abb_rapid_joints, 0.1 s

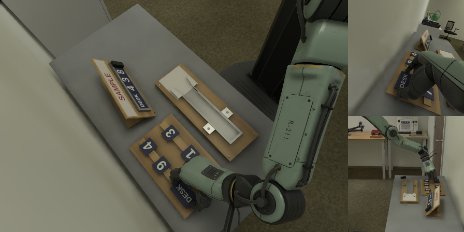R joints -36 39 27 -45 -75 146, 667 217 835, 41 2 -91, 6 -100 1, 38, tips 20 18 149, 19 98 150, 8 53 90, -13 49 80. Torso joints 792. Base. Camera 665 256 1457, -16 -35 -92, -80 59 -9
MoveAbsJ [-35.5,38.5,26.7,-45.4,-74.8,146.4], vmax, fine, tool0;
g_MoveTo 38.4;
Set_thumb [19.8,17.9,148.8];
Set_index [19.5,98.2,150.1];
Set_middle [7.5,52.7,89.8];
Set_ring [-13.2,48.7,79.8];
Set_torso [792.2];
Set_base [0.0,0.0,0.0];

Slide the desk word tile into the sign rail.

MoveAbsJ [-35.5,38.6,26.3,-45.3,-74.5,146.5], vmax, fine, tool0;
g_MoveTo 32.8;
Set_thumb [19.8,21.3,148.8];
Set_index [19.5,93.3,150.1];
Set_middle [7.5,52.7,88.8];
Set_ring [-13.2,48.8,79.8];
Set_base [-0.2,0.0,0.0];
